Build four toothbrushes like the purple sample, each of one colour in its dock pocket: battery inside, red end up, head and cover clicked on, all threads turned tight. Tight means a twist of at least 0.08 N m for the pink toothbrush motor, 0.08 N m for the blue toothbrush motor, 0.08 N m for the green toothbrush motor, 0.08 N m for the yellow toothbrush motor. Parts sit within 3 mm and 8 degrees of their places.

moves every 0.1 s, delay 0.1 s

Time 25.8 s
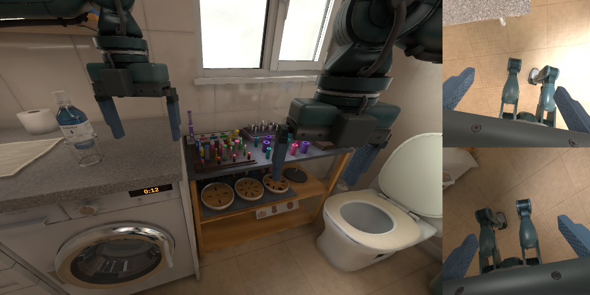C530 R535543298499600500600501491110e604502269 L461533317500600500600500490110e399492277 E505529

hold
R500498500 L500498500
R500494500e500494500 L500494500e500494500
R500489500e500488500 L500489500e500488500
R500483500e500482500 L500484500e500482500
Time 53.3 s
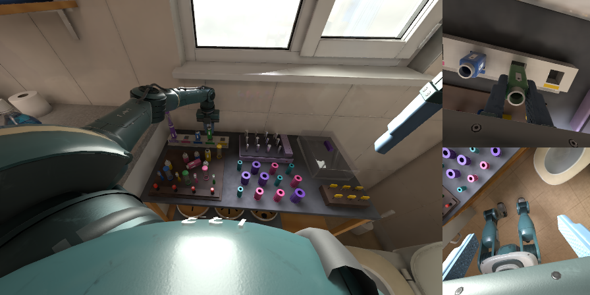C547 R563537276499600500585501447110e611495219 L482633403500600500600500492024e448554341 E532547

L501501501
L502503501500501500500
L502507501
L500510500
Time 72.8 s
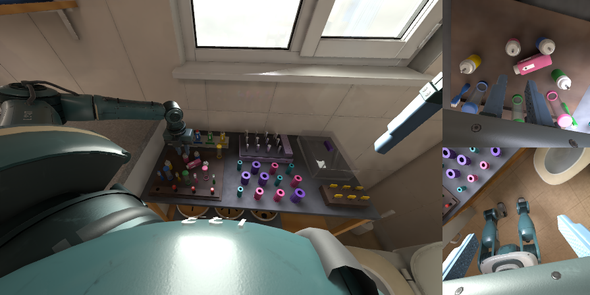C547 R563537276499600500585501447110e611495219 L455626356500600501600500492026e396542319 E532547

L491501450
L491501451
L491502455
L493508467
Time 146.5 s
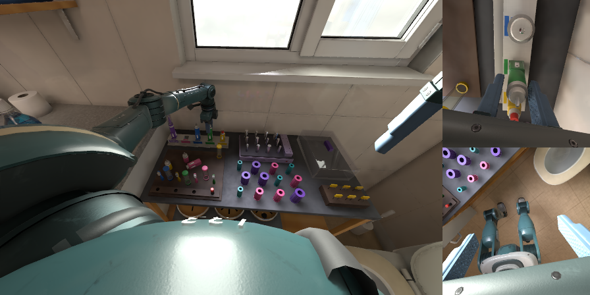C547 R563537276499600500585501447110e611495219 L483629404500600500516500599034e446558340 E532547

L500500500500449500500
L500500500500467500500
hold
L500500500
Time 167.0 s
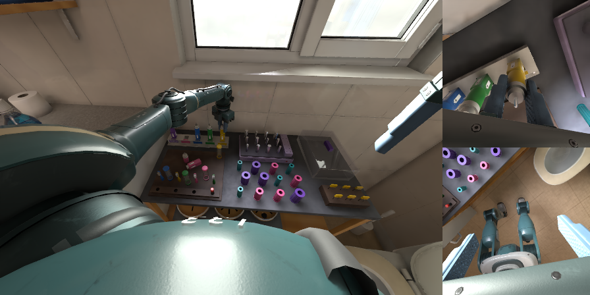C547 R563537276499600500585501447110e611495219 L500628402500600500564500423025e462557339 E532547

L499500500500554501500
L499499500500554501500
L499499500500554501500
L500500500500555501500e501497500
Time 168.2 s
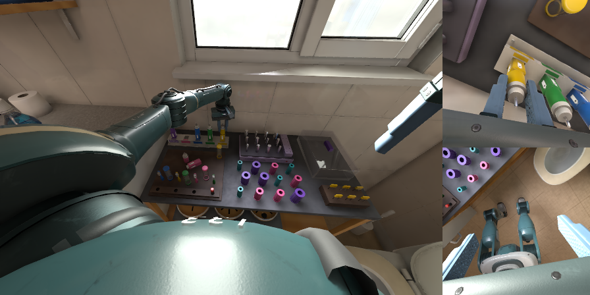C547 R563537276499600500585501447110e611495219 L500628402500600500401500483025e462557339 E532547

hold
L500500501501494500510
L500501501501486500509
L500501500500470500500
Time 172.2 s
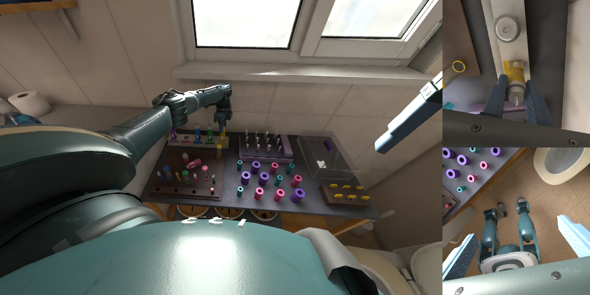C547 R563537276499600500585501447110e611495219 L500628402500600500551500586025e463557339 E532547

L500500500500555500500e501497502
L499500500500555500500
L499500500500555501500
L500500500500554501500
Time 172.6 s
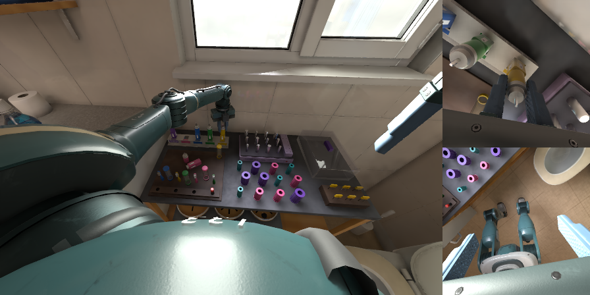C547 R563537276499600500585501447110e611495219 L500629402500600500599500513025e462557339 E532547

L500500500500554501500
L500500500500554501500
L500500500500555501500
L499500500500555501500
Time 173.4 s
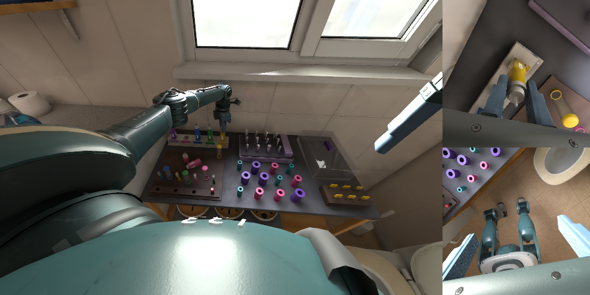C547 R563537276499600500585501447110e611495219 L500629402500600500519500402025e463557339 E532547

L499500500500555500500
L499500501501555501500
L500500501501555501500
L500500500500554501500e501497500
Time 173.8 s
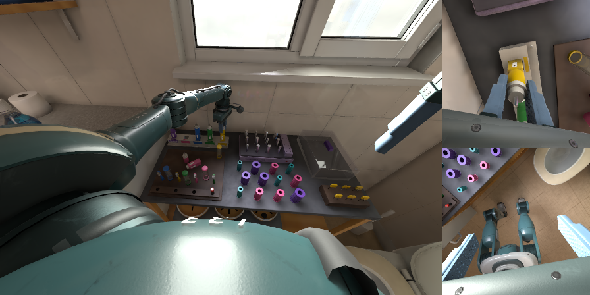C547 R563537276499600500585501447110e611495219 L500629402500600500443500418025e462557339 E532547

L500500500500555501500
L500499501500551500500
L500500501500532500500
L500500500
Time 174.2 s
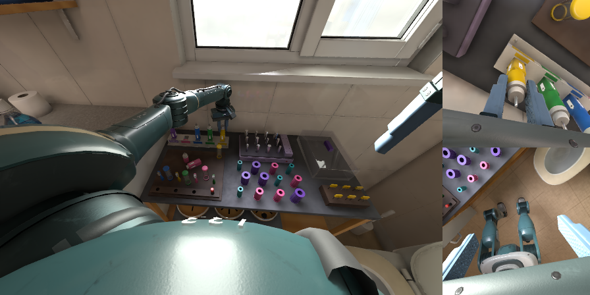C547 R563537276499600500585501447110e611495219 L500629402500600499402500479025e463557339 E532547

hold
hold
L500500500500495500510
L500501501500486500509
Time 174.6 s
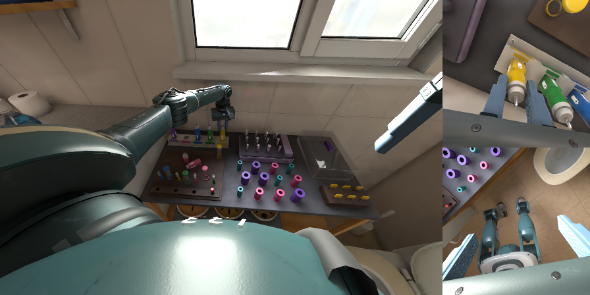C547 R563537276499600500585501447110e611495219 L500629402500600500402500482025e463557339 E532547

L500501500500470500500
L500501500500454500500
L500500500500447500500
L501500500501445500500e498497501
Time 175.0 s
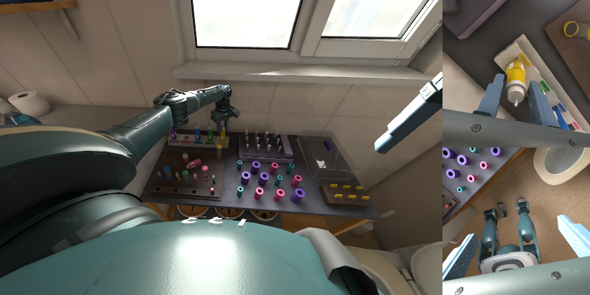C547 R563537276499600500585501447110e611495219 L500629402500600500423500436034e463557339 E532547

L501500500501445500500
L499500500500445499500
L499500499500446499500
L500500500500445500500
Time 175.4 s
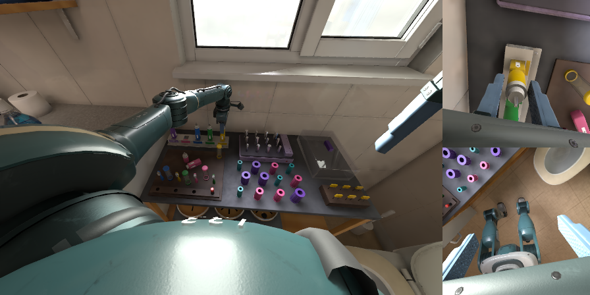C547 R563536276499600500585501447110e611495219 L500629402500600500493500400034e463557339 E532547

L501500500500445500500
L501500499500445499500
L499500500500445499500e499498501
L499500500500444499500
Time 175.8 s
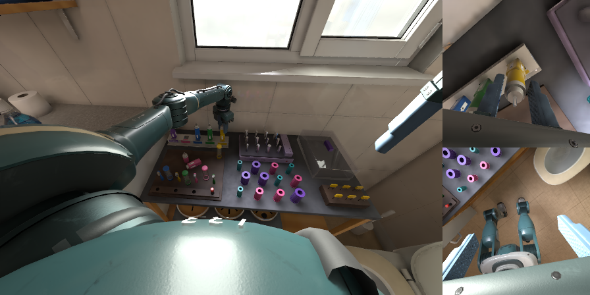C547 R563536276499600500585501447110e611495219 L500629402500600500567500426034e463557339 E532547

L501499500500445500500
L500501500500445500500
L500500500500446499500
L499500500500445499500
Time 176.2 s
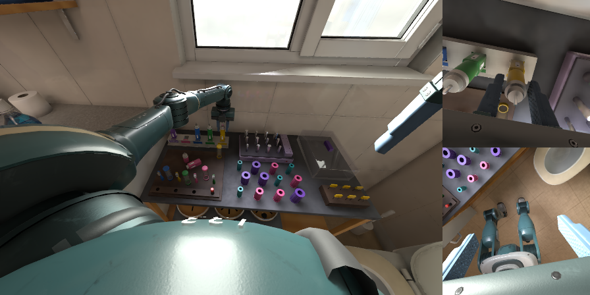C547 R563537276499600500585501447110e611495219 L500629402500600500600500498034e463557339 E532547

L500500500500445500500
L501500500500445500500e502498500
L500500500500445500500
L499499500500446499500
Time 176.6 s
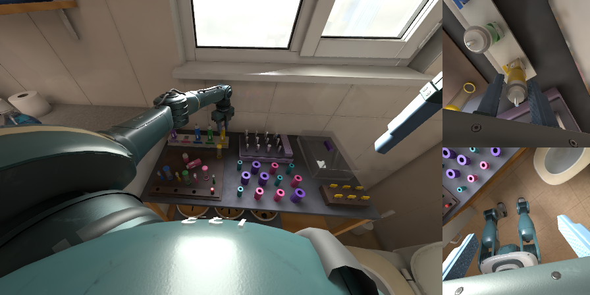C547 R563537276499600500585501447110e611495219 L500629402500600500563500578034e463557339 E532547

L500500500500445499500
L500500500500445500500
L501500500500445500500
L500500500500449500500e501498501
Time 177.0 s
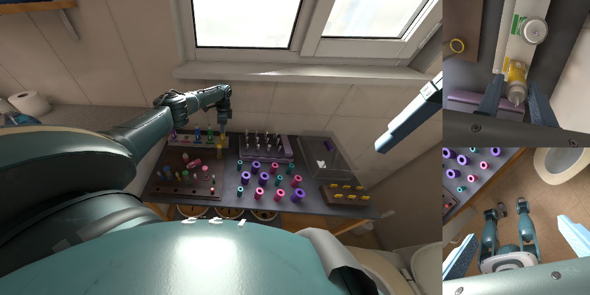C547 R563537276499600500585501447110e611495219 L500629402500600500487500599034e463558339 E532547

L500501500500468500500
L500500500501488500500
hold
L499500500500500500500
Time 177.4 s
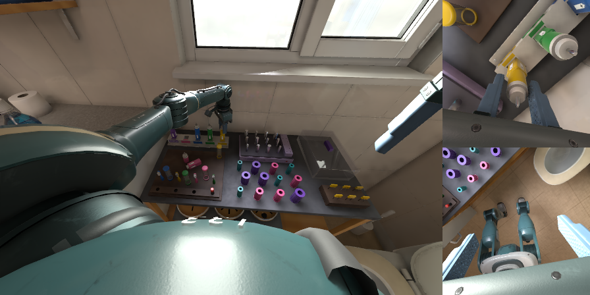C547 R563537276499600500585501447110e611495219 L500629402500600500459500591034e463557339 E532547

hold
hold
L500500500500510500486
L500500501500522500500
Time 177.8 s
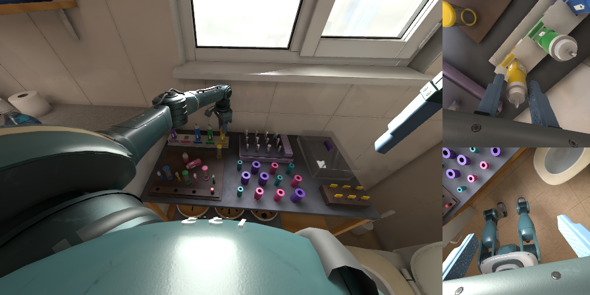C547 R563537276499600500585501447110e611495219 L500629402500600500461500592034e463557339 E532547

L500500500500537500500
L500500500500550500500
L500500501500555501500
L500500500500556501500
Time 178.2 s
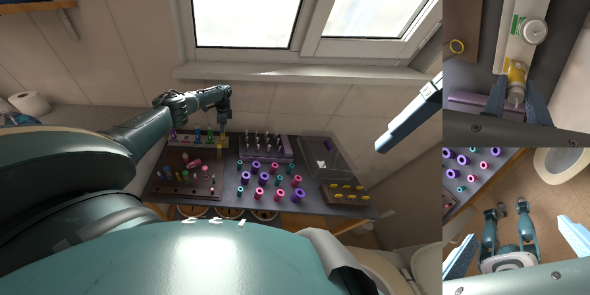C547 R563537276499600500585501447110e611495219 L500629402500600500529500596025e463558339 E532547

L500499500500556500500
L500500500500557500500e499497501
L500500500500557500500
L500499500500557501500
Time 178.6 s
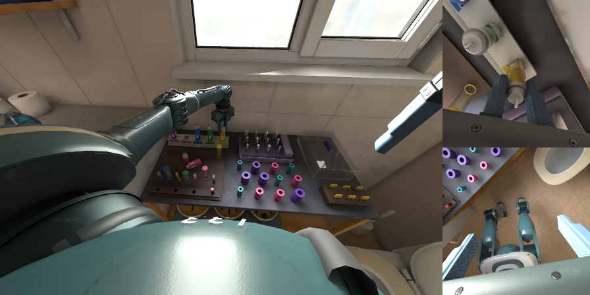C547 R563537276499600500585501447110e611495219 L500629402500600500585500552025e463558339 E532547

L500500500500555501500
L500500500500556501500
L500500500500557500500
L500499500500556500500
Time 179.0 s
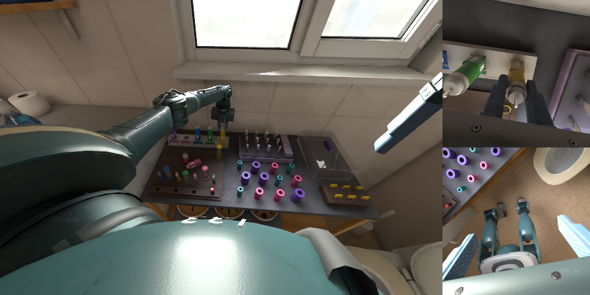C547 R563537276499600500585501447110e611495219 L500629402500600500596500473025e463558339 E532547

L500499500500556501500e501497501
L500500500500557501500
L500500500500557501500
L499500500500556501500
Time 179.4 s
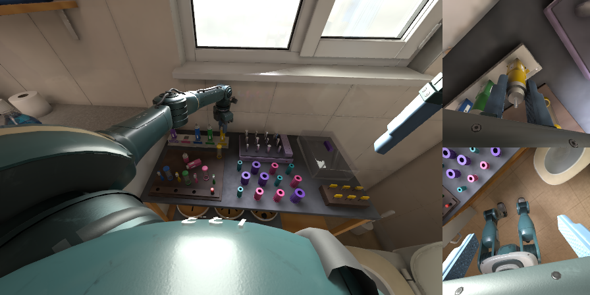C547 R563537276499600500585501447110e611495219 L500629402500600500545500410025e463557339 E532547

L499500500500556501500
L499500501500555500500
L499500501500546500500
L500500500500536501500
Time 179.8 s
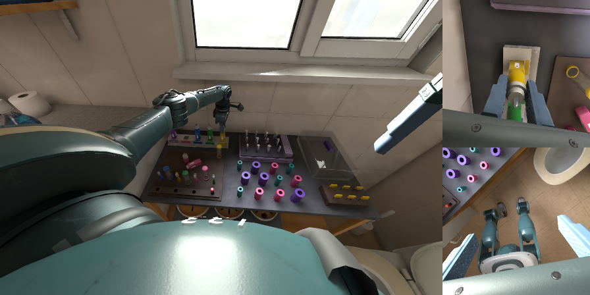C547 R563537276499600500585501447110e611495219 L500629402501600500467500406025e463558339 E532547

L500499500501531501500e499496502
L500499500501528501500
L499499501500518500500
hold
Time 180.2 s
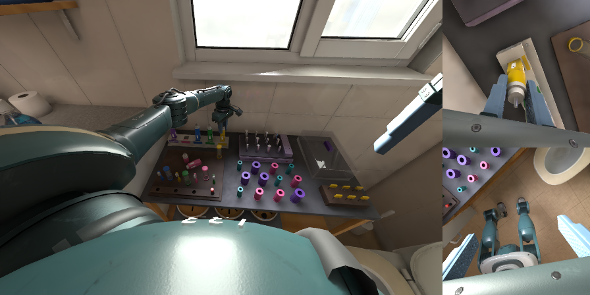C547 R563537276499600500585501447110e611495219 L500629402500600500430500428025e463557339 E532547

L500499500500502500500
hold
L500499500500501500515
hold
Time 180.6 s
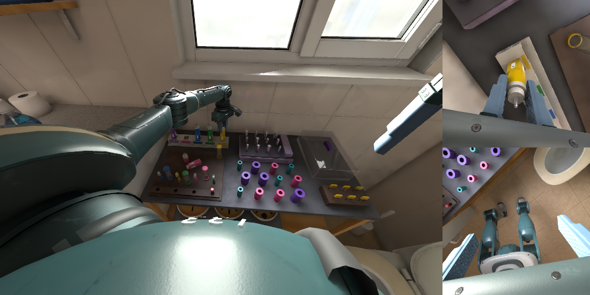C547 R563537276499600500585501447110e611495219 L500629402500600500429500430025e463557339 E532547

hold
hold
hold
hold
hold
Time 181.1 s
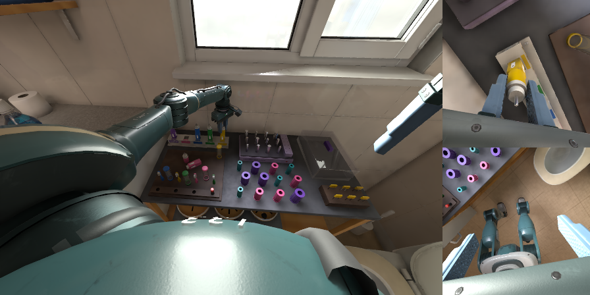C547 R563537276499600500585501447110e611495219 L500629402500600500428500430032e463557339 E532547

L500501500
L500499500
L500486500
L499472499500499500500
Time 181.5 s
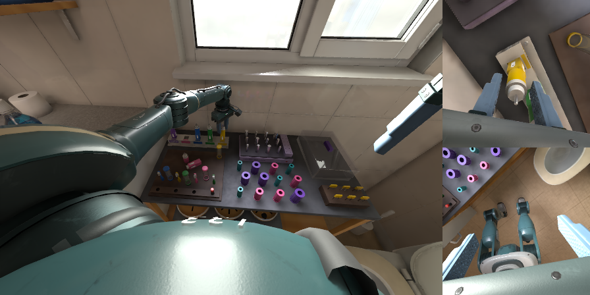C547 R563537276499600500585501447110e611495219 L500629402500600500428500431040e463557339 E532547

L495466494501496500500
L489469486500491500500
L482485478499481500500
L477503472499473500500e453499496
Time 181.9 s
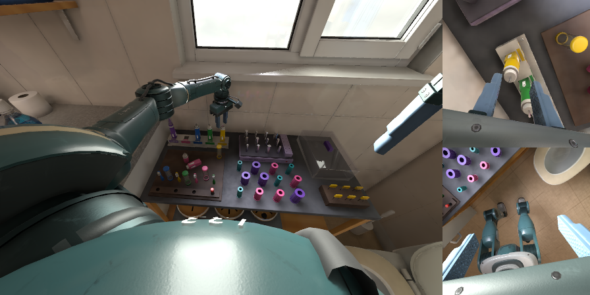C547 R563537276499600500585501447110e611495219 L497615398500600501435501424040e446551341 E532547

L474517468500470500500e452502492
L472520465500469499500e454503490
L471522464499469499500
L471521464499469499500
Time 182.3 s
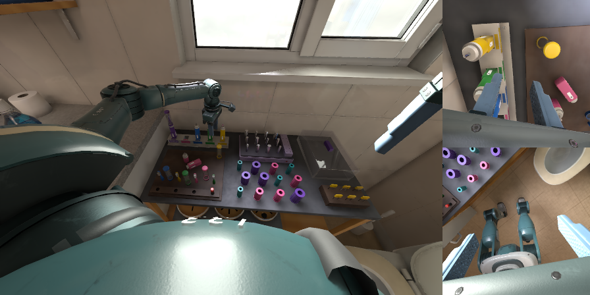C547 R563537276499600500585501447110e611495219 L487620386500600501469501405040e430551338 E532547

L471521465499469500500
L472521465499469500500
L472521466499470500500
L474520469500471500500
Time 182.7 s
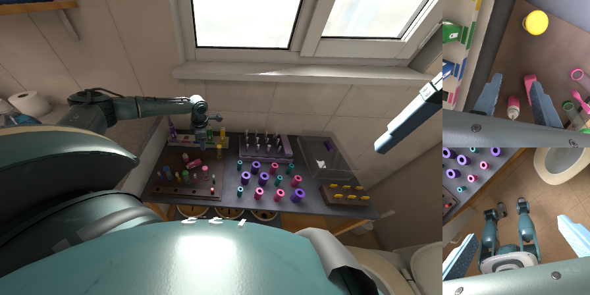C547 R563537276499600500585501447110e611495219 L474629371500600501514501401040e414553332 E532547

L482520478500475500500
L490520487499481500500
L496513495499490500500
hold
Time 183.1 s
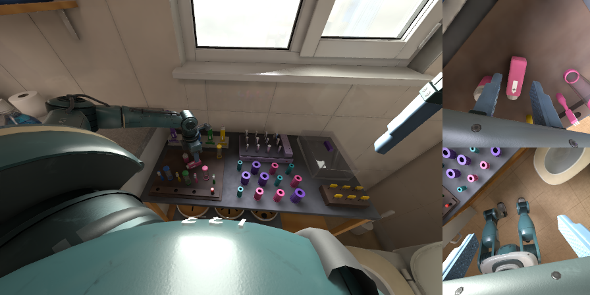C547 R563537276499600500585501447110e611495219 L466639361500600500550500414040e407554326 E532547

hold
L501500500500500500500
hold
L500500500
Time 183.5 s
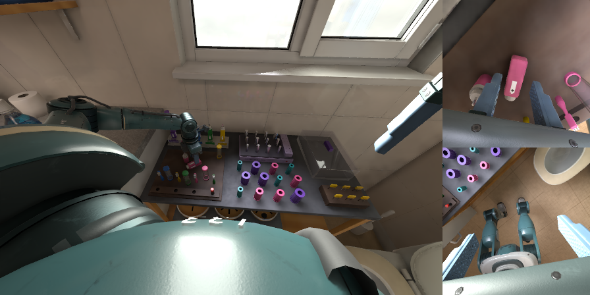C547 R563537276499600500585501447110e611495219 L466639361500600500551500414040e407554326 E532547

L500502500
L500512500
L501522501
L501524501e508506504
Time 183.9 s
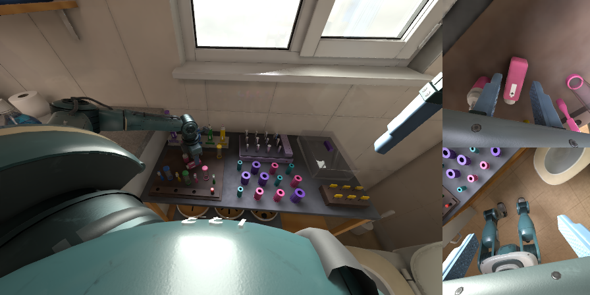C547 R563537276499600501585501447110e611495219 L466643361500600500551500414040e408555327 E532547

L500520501
L500511500
hold
hold
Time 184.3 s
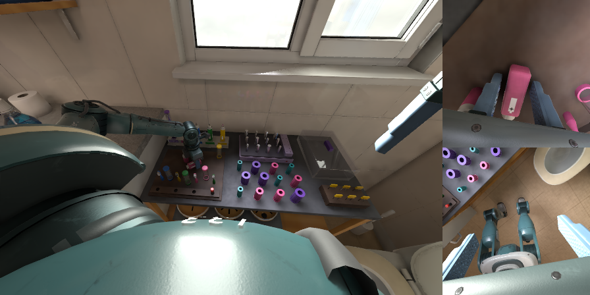C547 R563537276499600500585501447110e611495219 L466649361500600500551500414040e410557328 E532547

hold
L500500500500499500481
hold
hold
hold
